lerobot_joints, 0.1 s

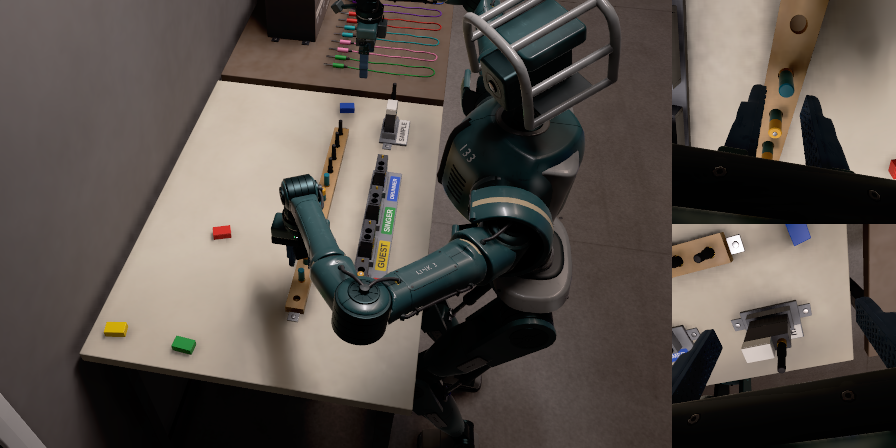R joints 141 77 -125 107 -76 101 -152, 379 -409 1055, 0 0 -100, 0 -100 0, 110. L joints 101 48 -102 112 -84 84 -27, 425 190 947, 1 0 -100, 100 0 1, 30. Torso joints 368. Base. Camera 217 989 1995, 11 -65 -75, -98 -18 1
{"right_j1.pos": 141.0, "right_j2.pos": 77.5, "right_j3.pos": -125.3, "right_j4.pos": 107.0, "right_j5.pos": -75.9, "right_j6.pos": 101.5, "right_j7.pos": -152.4, "right_grip.pos": 100, "left_j1.pos": 101.5, "left_j2.pos": 48.1, "left_j3.pos": -101.7, "left_j4.pos": 111.9, "left_j5.pos": -84.4, "left_j6.pos": 84.0, "left_j7.pos": -27.0, "left_grip.pos": 27, "t1.pos": 367.7, "forward.pos": 0.0, "left.pos": 0.0, "turn_left.pos": 0.0}

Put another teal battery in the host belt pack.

{"right_j1.pos": 141.0, "right_j2.pos": 77.4, "right_j3.pos": -125.3, "right_j4.pos": 107.0, "right_j5.pos": -75.9, "right_j6.pos": 101.5, "right_j7.pos": -152.4, "right_grip.pos": 100, "left_j1.pos": 100.3, "left_j2.pos": 47.9, "left_j3.pos": -102.2, "left_j4.pos": 111.6, "left_j5.pos": -85.6, "left_j6.pos": 82.9, "left_j7.pos": -27.0, "left_grip.pos": 27, "t1.pos": 367.7, "forward.pos": 0.0, "left.pos": 0.0, "turn_left.pos": 0.0}
